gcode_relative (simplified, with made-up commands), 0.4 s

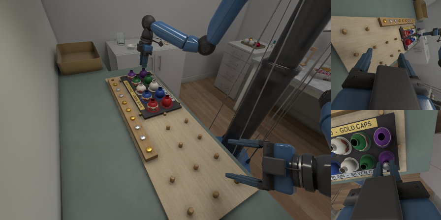R 337 -585 107, 17 -4 -98, -24 -97 0, 23. L 545 110 167, 12 -81 -58, -64 -51 57, 75. Base. Camera 836 130 511, -53 -53 -66, -74 67 7

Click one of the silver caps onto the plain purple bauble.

T1 G91 G1 X0.3 Y-0.1 Z-15.8 A0.0 B0.0 C0.0 S0.0
